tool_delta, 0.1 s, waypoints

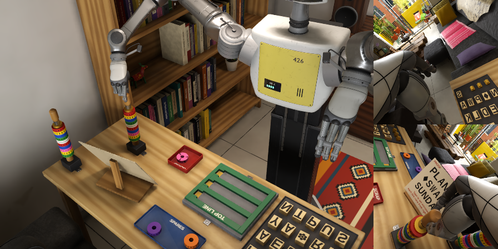R -309 885 1286, 1 100 1, -4 1 -100, 13, tips 15 30 134, 16 70 136, 7 48 68, -11 47 60. L 318 651 711, 0 100 0, 55 0 83, 104, tips 9 10 133, 25 -112 135, 6 -113 135, -11 -113 131. Base. Camera 1990, -4 63 77, 100 7 0

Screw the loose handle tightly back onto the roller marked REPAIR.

R501500499498499535487t501519495i503484495m500500500r500499500 L500500500500500500500 B500500500
